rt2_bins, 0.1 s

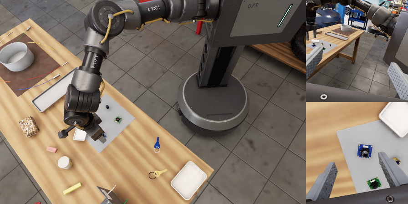R 479 -683 81, 0 0 -100, -72 -69 0, 70. L 435 46 333, -44 -90 -7, -90 44 -4, 110. Camera 759 -419 819, -49 -4 -87, 4 100 -6

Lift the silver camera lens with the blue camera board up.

0 124 127 121 128 128 128 185 128 128 128 128 128 128 0
